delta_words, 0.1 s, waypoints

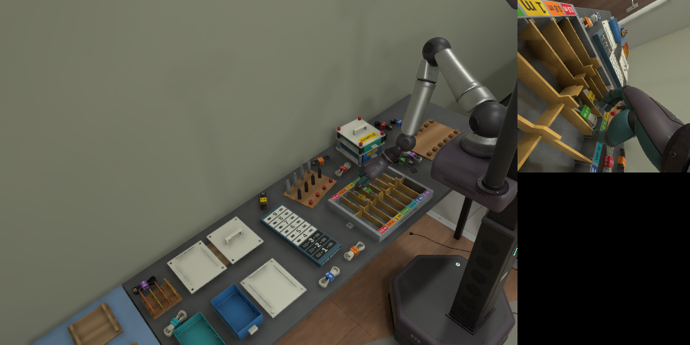R 294 1238 1261, -37 88 29, -75 -10 -65, 45, tips 15 17 125, 24 78 126, 6 76 126, -10 42 58, -22 41 52. Base. Camera 1298, -8 66 74, 99 12 0

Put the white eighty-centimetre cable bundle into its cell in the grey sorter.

R right 0 open 48t501475499i499525499m500525500r500499503l501498505 B500499500
